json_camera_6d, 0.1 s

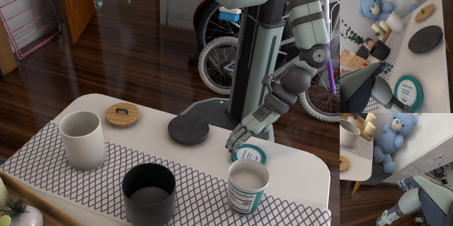R -183 -358 1082, 0 77 64, -93 23 -28, 81, tips 13 -10 103, 18 89 104, 3 90 105, -11 90 102. L 210 74 896, -3 75 66, 87 -31 39, 81, tips 13 25 95, 18 -104 95, 3 -104 96, -11 -105 93. Camera 683, 0 -77 -64
{"right": {"position": [-0.183, -0.358, 1.082], "rotation": [0.362, 0.597, -0.716, -0.932, 0.233, -0.277], "gripper": 0.081, "thumb": [0.013, -0.010, 0.103], "index": [0.018, 0.089, 0.104], "middle": [0.003, 0.090, 0.105], "ring": [-0.011, 0.090, 0.102]}, "left": {"position": [0.210, 0.074, 0.896], "rotation": [-0.494, -0.584, 0.644, 0.869, -0.308, 0.387], "gripper": 0.081, "thumb": [0.013, 0.025, 0.095], "index": [0.018, -0.104, 0.095], "middle": [0.003, -0.104, 0.096], "ring": [-0.011, -0.105, 0.093]}}

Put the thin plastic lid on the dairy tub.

{"right": {"position": [-0.183, -0.359, 1.082], "rotation": [0.362, 0.597, -0.716, -0.932, 0.234, -0.277], "gripper": 0.081, "thumb": [0.013, -0.010, 0.103], "index": [0.018, 0.089, 0.104], "middle": [0.003, 0.090, 0.105], "ring": [-0.011, 0.090, 0.102]}, "left": {"position": [0.215, 0.097, 0.904], "rotation": [-0.502, -0.576, 0.645, 0.864, -0.311, 0.395], "gripper": 0.081, "thumb": [0.013, 0.025, 0.094], "index": [0.018, -0.104, 0.095], "middle": [0.003, -0.104, 0.096], "ring": [-0.011, -0.104, 0.093]}}
